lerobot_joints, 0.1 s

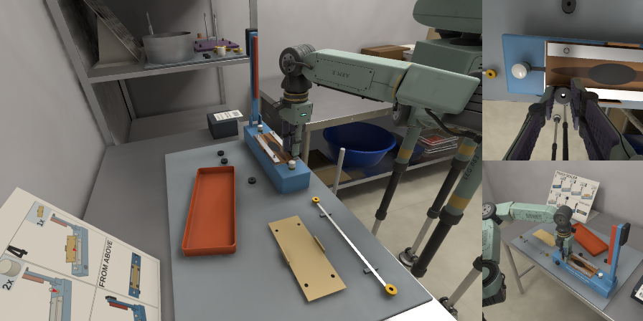R joints -73 111 73 120 64 93 -70, 605 54 908, 0 0 -100, 33 -94 0, 22. Torso joints 562. Base. Camera 749 674 1281, 2 -84 -55, -100 2 -6
{"j1.pos": -73.4, "j2.pos": 110.6, "j3.pos": 73.1, "j4.pos": 120.2, "j5.pos": 63.8, "j6.pos": 93.5, "j7.pos": -70.0, "grip.pos": 18, "t1.pos": 562.1, "forward.pos": 0.0, "left.pos": 0.0, "turn_left.pos": 0.0}

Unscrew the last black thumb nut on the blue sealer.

{"j1.pos": -73.3, "j2.pos": 111.1, "j3.pos": 73.4, "j4.pos": 120.1, "j5.pos": 63.6, "j6.pos": 93.0, "j7.pos": -96.8, "grip.pos": 0, "t1.pos": 562.4, "forward.pos": 0.1, "left.pos": 0.0, "turn_left.pos": 0.0}
